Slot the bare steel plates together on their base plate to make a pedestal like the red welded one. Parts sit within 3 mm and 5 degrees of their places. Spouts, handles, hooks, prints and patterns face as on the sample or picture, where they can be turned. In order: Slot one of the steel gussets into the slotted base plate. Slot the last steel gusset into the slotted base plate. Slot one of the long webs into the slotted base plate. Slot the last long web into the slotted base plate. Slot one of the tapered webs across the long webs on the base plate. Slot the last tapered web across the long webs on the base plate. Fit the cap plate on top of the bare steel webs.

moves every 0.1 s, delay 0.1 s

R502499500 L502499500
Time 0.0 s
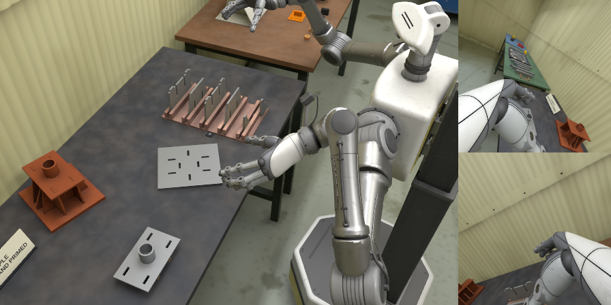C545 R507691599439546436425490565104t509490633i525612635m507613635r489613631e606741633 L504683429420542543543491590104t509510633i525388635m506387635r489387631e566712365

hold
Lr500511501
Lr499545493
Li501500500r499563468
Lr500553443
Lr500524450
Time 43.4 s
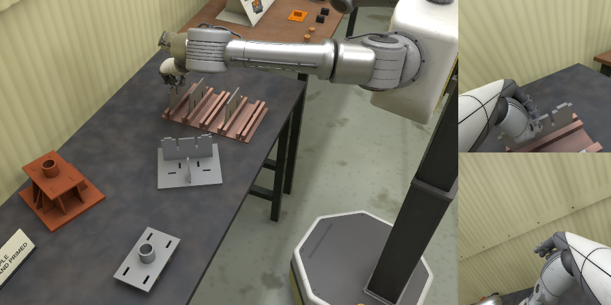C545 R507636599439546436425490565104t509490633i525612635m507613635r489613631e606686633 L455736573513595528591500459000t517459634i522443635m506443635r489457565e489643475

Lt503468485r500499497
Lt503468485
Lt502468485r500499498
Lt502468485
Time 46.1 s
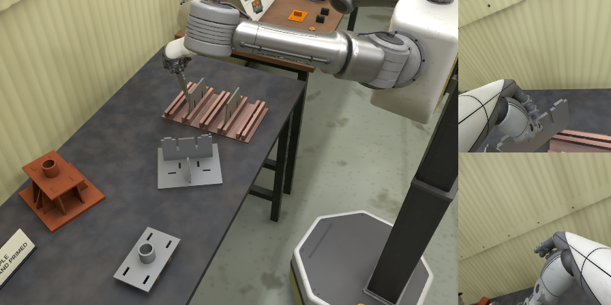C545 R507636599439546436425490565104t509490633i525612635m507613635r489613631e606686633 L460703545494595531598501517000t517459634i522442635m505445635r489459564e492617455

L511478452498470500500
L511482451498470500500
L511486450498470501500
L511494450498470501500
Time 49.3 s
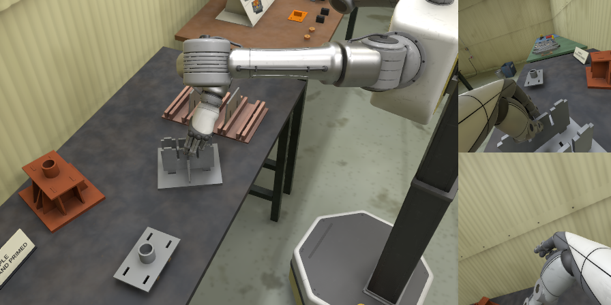C545 R507636599439546436425490565104t509490633i525612635m507613635r489613631e606686633 L469735487466594493508511599000t517459634i522442635m505446635r489459564e489637453

L502502500
L502505500
L502507500
L502508500
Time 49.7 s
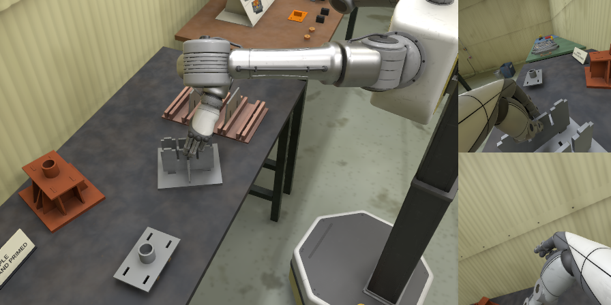C545 R507636599439546436425490565104t509490633i525612635m507613635r489613631e606686633 L469736487465593493509511599000t517459634i522442635m505445635r489459564e489637453

hold
hold
L501496499
L501487498e501490499
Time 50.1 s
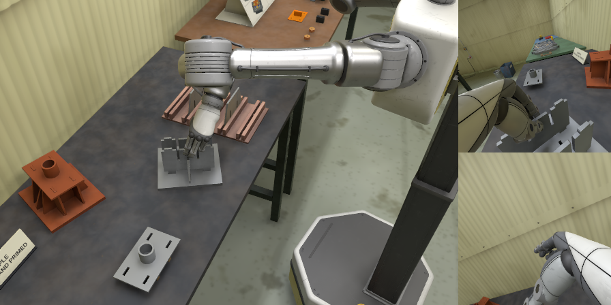C545 R508636599439546436425490565104t509490633i525612635m507613635r489613631e606686633 L469736487465593493508511599000t517459633i522442635m506445635r489459564e489638453

L501487498
L503491500
hold
hold
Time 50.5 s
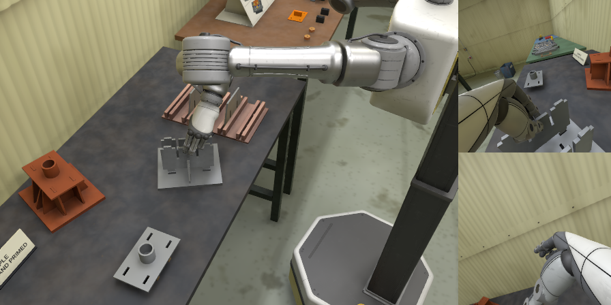C545 R507636599439547436425490565104t509490633i525612635m507613635r489613631e606686633 L469733486466594493509511599000t517459634i522442635m505445635r489459564e489635452

L501501500
L502505500499500499500
L502505500
L502503500
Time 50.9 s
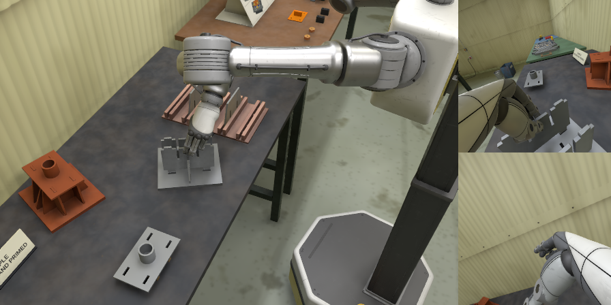C545 R507636599439546436425490565104t509490633i525612635m507613635r489613631e606686633 L469734486466594492509511599000t517459634i522442635m505445635r489459564e489636453

L502504500
L502506500
L502504500
hold
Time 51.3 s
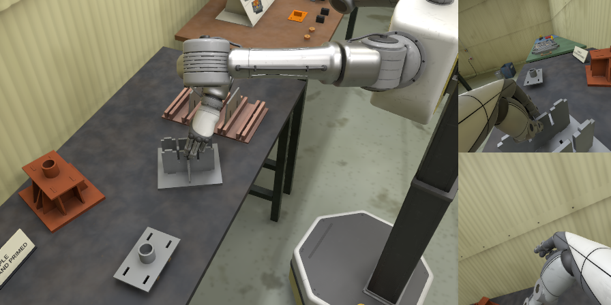C545 R507636599439546436425490565104t509490633i525612635m507613635r489613631e606686633 L469737486466594492509511599000t517459634i522442635m505445635r489459564e489638454

hold
L502498500t505476490i500512495m500512493
L502497500t502492498i500504499m500504498
Lt500501500i499500500m499500500
Li499499500m499499500
Lt500500499
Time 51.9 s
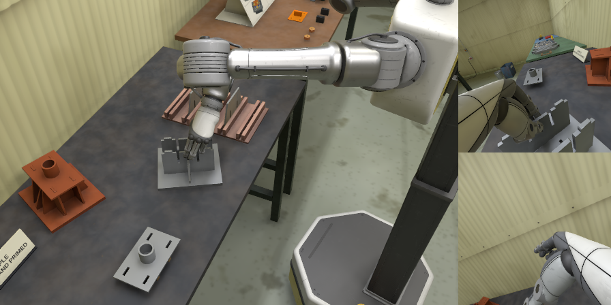C545 R507636599439546436425490565104t509490633i525612635m507613635r489613631e606686633 L469738486466594492509511599002t517461634i522441636m506444635r489459564e489638454

Lt500500499i500499499m500499499
Lt500502499i500497499m500497499
L503490500t499506500i501492500m500491500r500499502
L505477501t498509500i502489500m501487500r500499505
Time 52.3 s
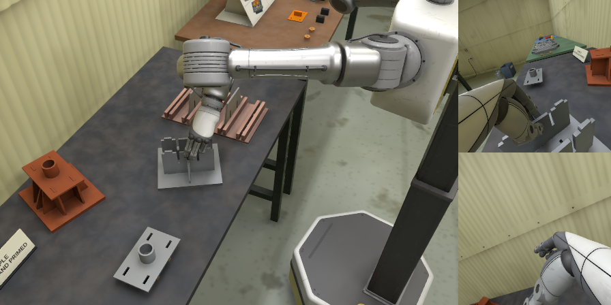C545 R507636599439546436425490565104t509490633i525612635m507613635r489613631e606686633 L469738486466594492509511599005t517462633i521439635m505442635r489459564e489638454

L506469510499505499500t499506501i503493501r500499505
L505468521498512496500m501494500r500499505
L504473530498518494500i502500500r500499503
L502481533497523493500i501500500r500499502
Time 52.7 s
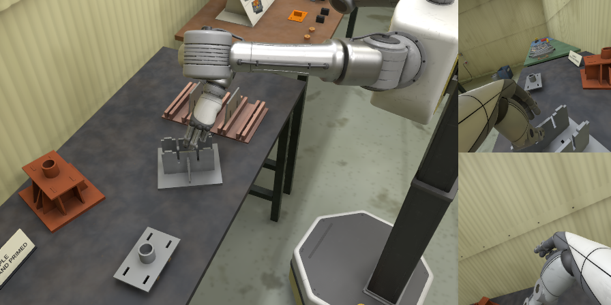C545 R507636599439546436425490565104t509490633i525612635m507613635r489613631e606686633 L471726491468595494517512598024t515470634i524429636m506430635r489458569e490631454

L500487534497527493500
L500490534499528493500
L500491534500527494500
L500493535500527495500e502488512
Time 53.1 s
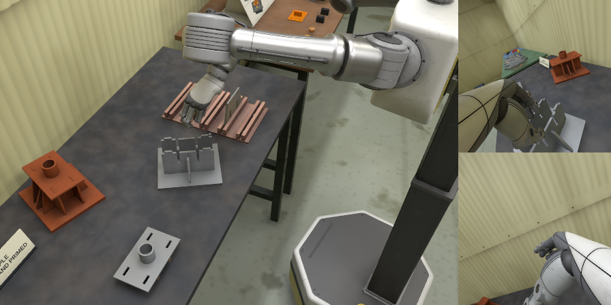C545 R507636599439546436425490565104t509490633i525612635m507613635r489613631e606686633 L471720506478598501554512584025t515470634i525429636m506429635r489457571e490625459

L499494536501528495500e502490509
L499495535501528495500
L499497534502528496500
L499498534504527497500
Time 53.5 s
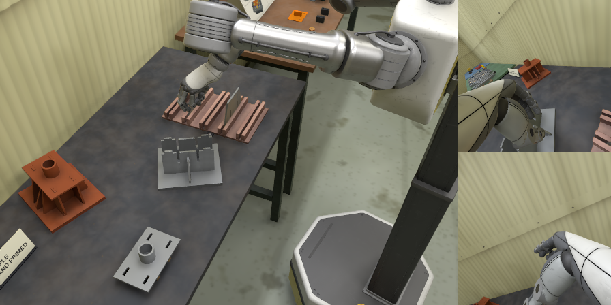C545 R507636599439546436425490565104t509490633i525612635m507613635r489613631e606686633 L471718522488599508584506554025t515470634i525429636m506429635r489457571e491621462

L499499535505527497500
L499499535505528497500
L499501535506528498500
L498503535506527499500
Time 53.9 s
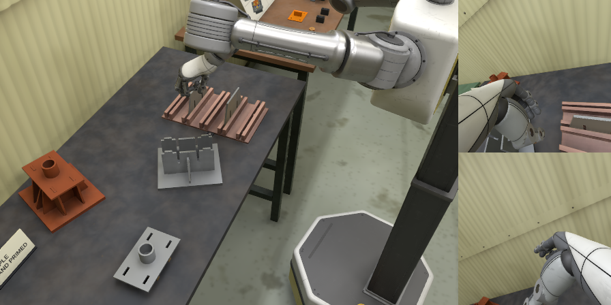C545 R507636599439546436425490565104t509490633i525612635m507613635r489613631e606686633 L471718538498599515599499516025t515470634i525429636m506429635r489457571e491620462

L498504534507527499500
L498506534508527499500e498509504
L499510533508522500500e497513510
L500513532506516500500
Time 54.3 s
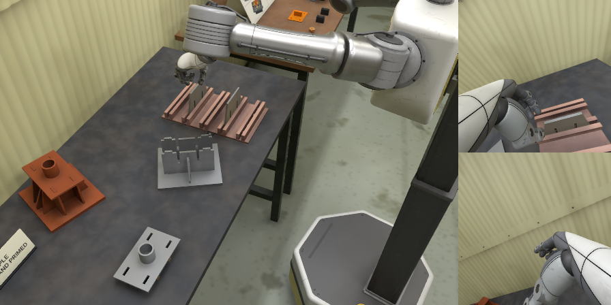C545 R507636599439546436425490565104t509490633i525612635m507613635r489613631e606686633 L470720554508597522597498475025t515470634i525429636m506429635r489457571e490623462

L500514524504509500500
L501513514
L502509505502500500500
L501503500501500500500
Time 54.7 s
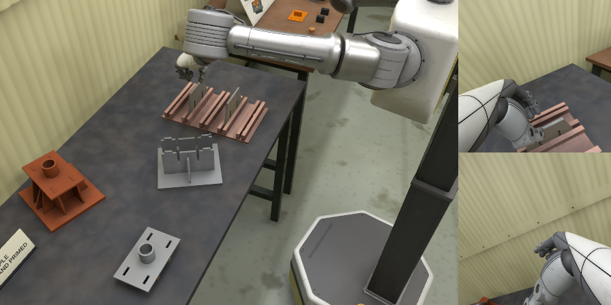C545 R507636599439546436425490565104t509490633i525612635m507613635r489613631e606686633 L470726565512596526591500459025t515470634i525429636m506429635r489457571e489629468

hold
L501499499
hold
hold
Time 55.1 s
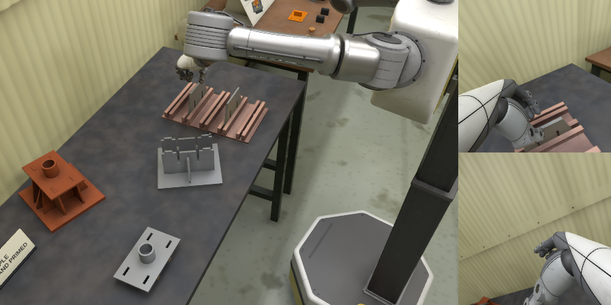C545 R507636599439546436425490565104t509490633i525612635m507613635r489613631e606686633 L471727565512596526591500459025t515470634i525429636m506429635r489457571e489630468

hold
L501500499
hold
hold
L501505500t500499500i500501500
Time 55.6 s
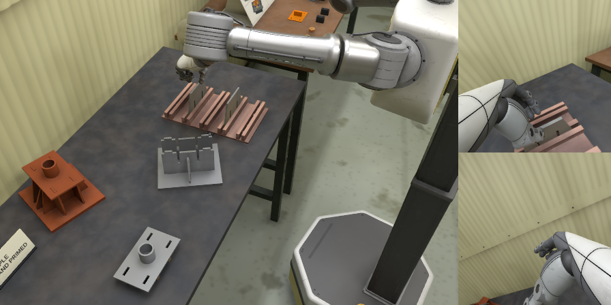C545 R507636599439546436425490565104t509490633i525612635m507613635r489613631e606686633 L470727565512596526591500459025t515470634i525429636m506429635r489457571e489630468

L502512501t501496500i500505500m500504500
L503518502t501495500i500505500
L503520503i500506500m500504500
L503518502t501496500i500506500m500504500
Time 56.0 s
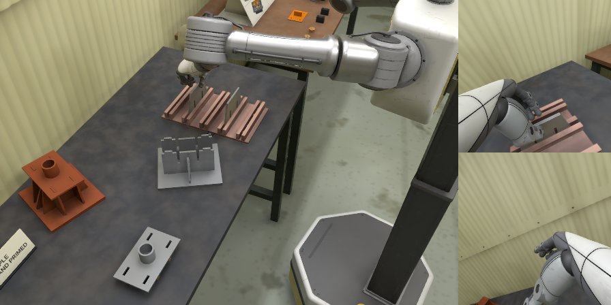C545 R507636599439546436425490565104t509490633i525612635m507613635r489613631e606686633 L471733566512596526591500459017t516466634i525434636m506433635r489457571e489634470

L502512502t501496500i500506500m500504500
L502506501i500506499m500504500
Lt501496500i500506499m500505500
Lt501496500i500505500m500504500
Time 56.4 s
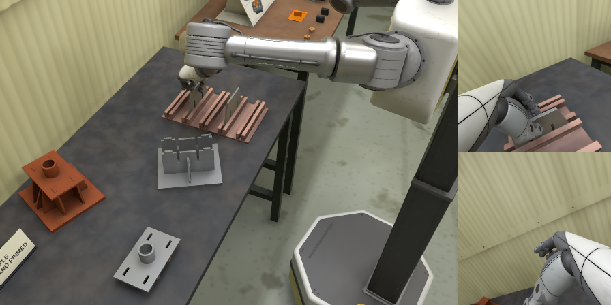C545 R507636599439546436425490565104t509490633i525612635m507613635r489613631e606686633 L471738566512596526591500459007t517462634i525441635m506437635r489457571e489638472

Lt500501500i500499500m500505500
Li500499500m500505500
Lt500499499i500501499m500502500
Lt502484495i498509497m500504497r500500499
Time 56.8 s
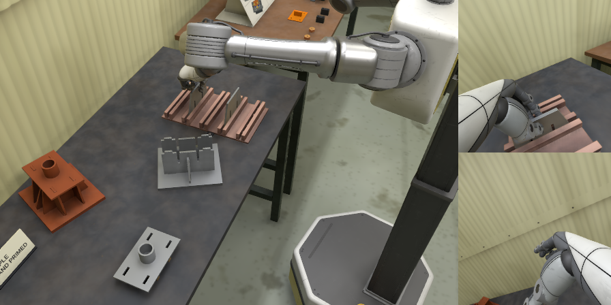C545 R507636599439546436425490565104t509490633i525612635m507613635r489613631e606686633 L471738566512596526591500459005t516463634i526441636m506443636r489457571e489638472

Lt503471489i497515495m499509494r500500497
Lt504464483i495518492m499514491
Lt504466484r500500497
Lr500502495
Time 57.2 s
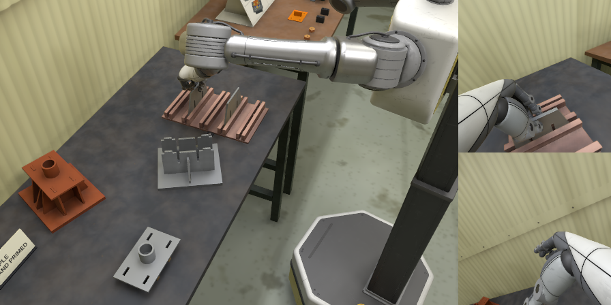C545 R507636599439546436425490565104t509490633i525612635m507613635r489613631e606686633 L471738566512596526591500459000t517460634i530444635m507443634r489457568e489638472

Li490517492
Lr500502497
hold
Lt508466484
Lt508466484
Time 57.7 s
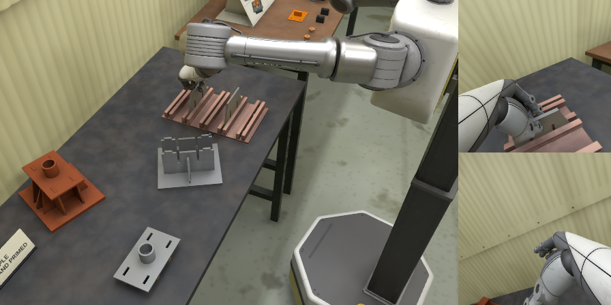C545 R507636599439546436425490565104t509490633i525612635m507613635r489613631e606686633 L471738566512596526592500460000t517460634i530445635m508444634r489459564e489638472

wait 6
L502498499
hold
L501498499
hold
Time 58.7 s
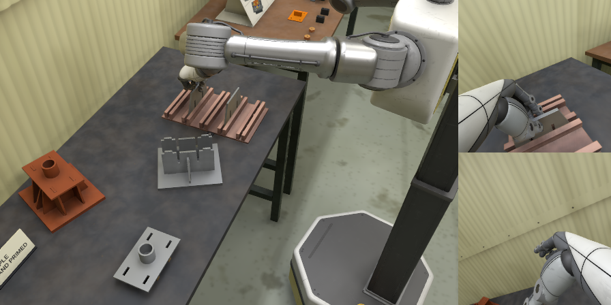C545 R507636599439546436425490565104t509490633i525612635m507613635r489613631e606686633 L471738566512596526592500460000t517460634i530445635m508444634r489459564e489638472

hold
L502494499
L502488499
L501481500
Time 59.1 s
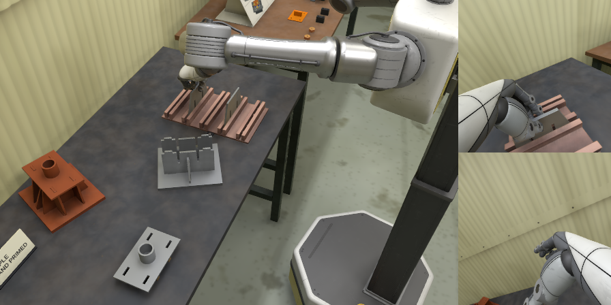C545 R507636599439546436425490565104t509490633i525612635m507613635r489613631e606686633 L471737566512596526592500460000t517460634i530445635m508444634r489459564e489638472

L502474498
L502465489501498500500
L503460479501495500500e503474479
L504464465500492501500e505473471
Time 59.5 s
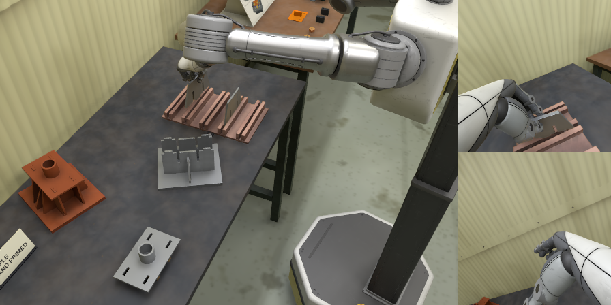C545 R507636599439546436425490565104t509490633i525612635m507613635r489613631e606686633 L471725563511595528593500462000t517460634i530446635m508442634r489459564e489631468

L505470454500490501500
L505477448500488500500
L504481446499488500500
L504485445499488501500
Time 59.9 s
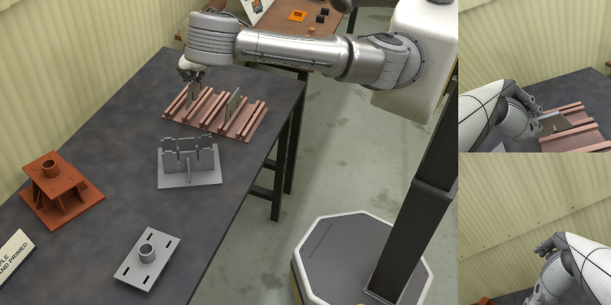C545 R507636599439546436425490565104t509490633i525612635m507613635r489613631e606686633 L472714544505595530597502477000t517460634i530446635m508442634r489459564e492621451

L505488445499488501500
L506492444499488500500e515492460
L505494443499488500500
L505498443499487501500
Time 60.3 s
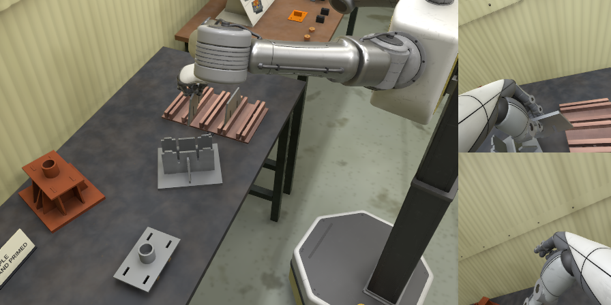C545 R507636599439546436425490565104t509490633i525612635m507613635r489613631e606686633 L473709520499595530600503495000t517460634i530446635m508442634r489459564e498617431

L505502445499488501500
L504507454499491500500
L504512464499495500500
L503512479
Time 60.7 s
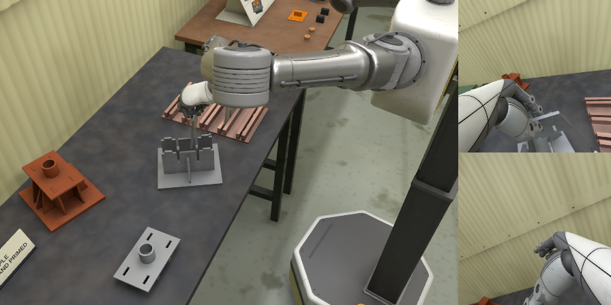C545 R507636599439546436425490565104t509490633i525612635m507613635r489613631e606686633 L474711499493596529599504510000t517460634i530446635m508442634r489459564e506618414

L502510490
hold
L502500500
hold
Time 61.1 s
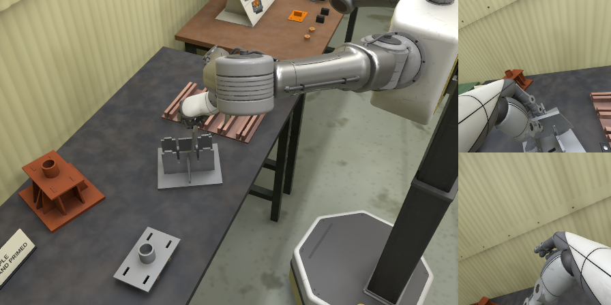C545 R507636599439546436425490565104t509490633i525612635m507613635r489613631e606686633 L474716495493596528599504510000t517460634i530446635m508442634r489459564e508620411

hold
hold
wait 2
L502498501
hold
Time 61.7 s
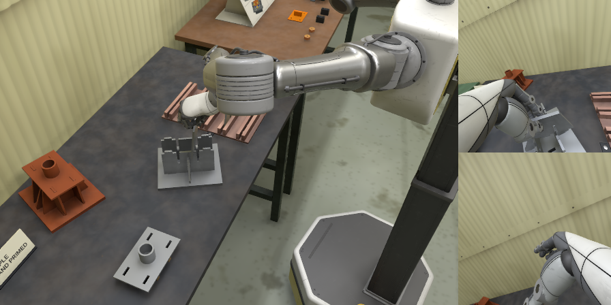C545 R507636599439547436425490565104t509490633i525612635m507613635r489613631e606686633 L474716495493596528599504510000t517460634i530446635m508442634r489459564e508620411

hold
hold
L501498500500495498500
L501499500499490495500
L501500500498488494500
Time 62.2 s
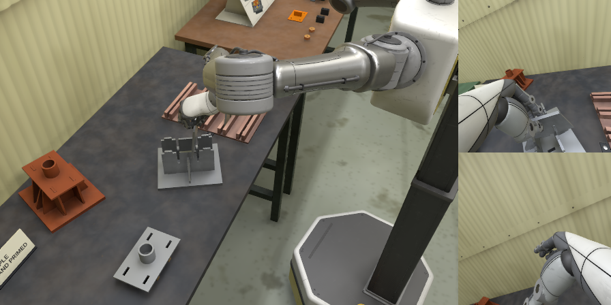C545 R507636599439547436425490565104t509490633i525612635m507613635r489613631e606686633 L474716495494596528599503513000t517460634i530446635m508442634r489459564e507620412

L501500500498489495500e491498515
L501500500499493497500
L501500500
L502502500
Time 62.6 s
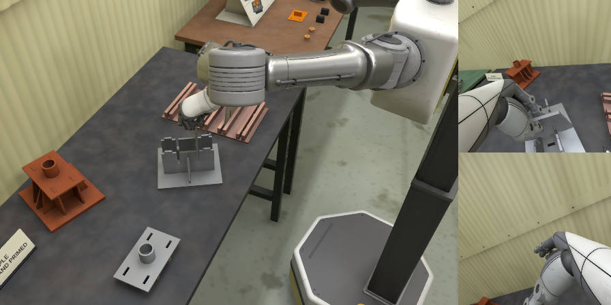C545 R507636599439546436425490565104t509490633i525612635m507613635r489613631e606686633 L474717495497597525596496528000t517460634i530446635m508442634r489459564e504619416

L502506500
L502514500
L502521500
L501521500
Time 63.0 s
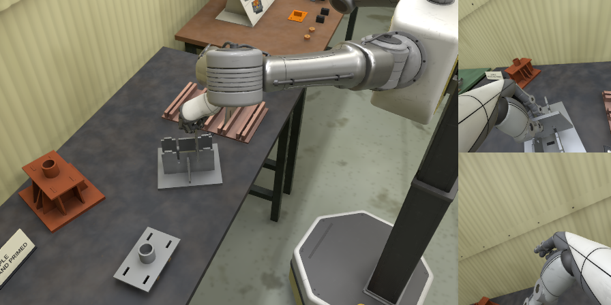C545 R507636599439547436425490565104t509490633i525612635m507613635r489613631e606686633 L474721495497597525596496528000t517460634i530446635m508442634r489459564e503621418

L501520500
L502522500500500500500
L502524500e490512516
L502519500e492511513
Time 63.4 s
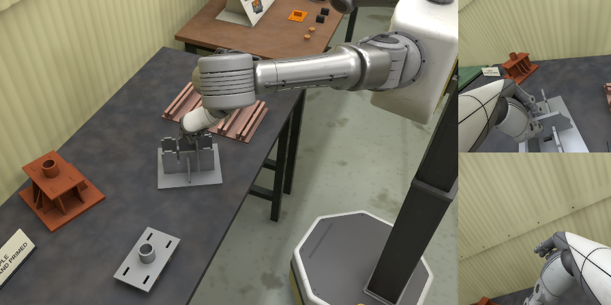C545 R507636599439547436425490565104t509490633i525612635m507613635r489613631e606686633 L474731495497597525596496528000t517460634i529446635m508442634r489459564e499627422

L502513500e495510508
L502509500e496508507
L502506500
L502502500
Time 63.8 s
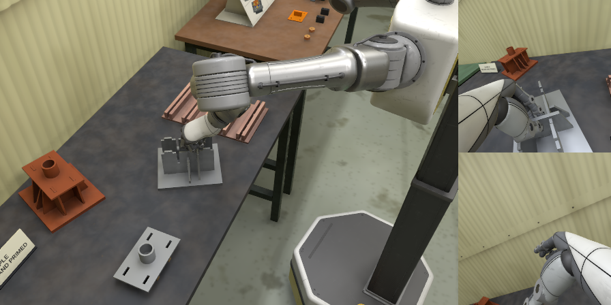C545 R507636599439547436425490565104t509490633i525612635m507613635r489613631e606686633 L474739495497597525596496528000t517460634i530446635m508442634r489459564e497631426

hold
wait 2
Lt504482493i496508496m499507496
L502498500t500499500i500500501m500501500
Lt500501500i500499500m500499500
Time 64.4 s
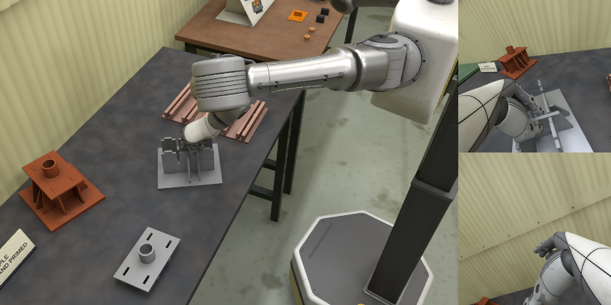C545 R507636599439546436425490565104t509490633i525612635m507613635r489613631e606686633 L474740495497597525596496528000t517460634i530446635m509442635r489459564e497631426

Li499499500
Lt500500499i500499499m500500499
Lt500500499i501498500m500499500
L502498500t499503500i500497498m500495500
L502488499t499507499i499484497m499492500r500499504
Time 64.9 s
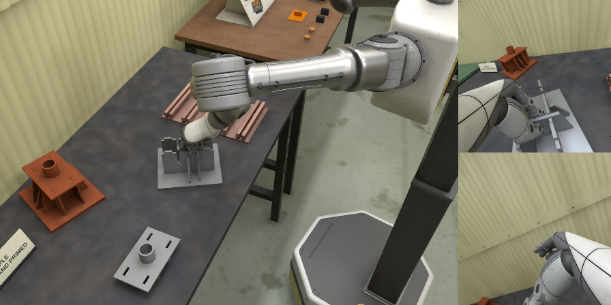C545 R507636599439546436425490565104t509490633i525612635m507613635r489613631e606686633 L474740495497597525596496528004t516463634i530446636m509440635r489459564e497631426

L502473497t499509500i498481497m499490501r500499505
L505465503500502500500t499505500i499483500r500499505
L510466513500505500500t500501500i497495502m499496500r500498504
L514473525500510500500t500499500i498501502m499499500
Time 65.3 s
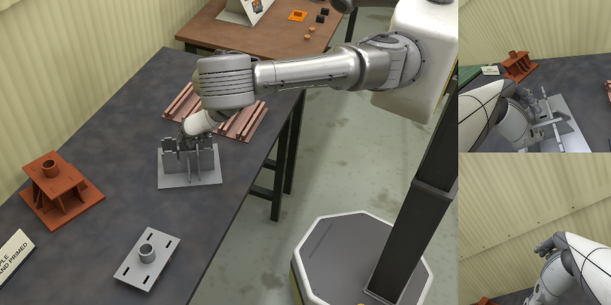C545 R507636599439546436425490565104t509490633i525612635m507613635r489613631e606686633 L475730495497597525596496527026t515471634i528427633m508430635r489458568e500626422

L517480535500514501500i498503501r500499502e494491518
L520485542500516501500e490493526
L521489543501516501500e489497529
L522492543501516501500
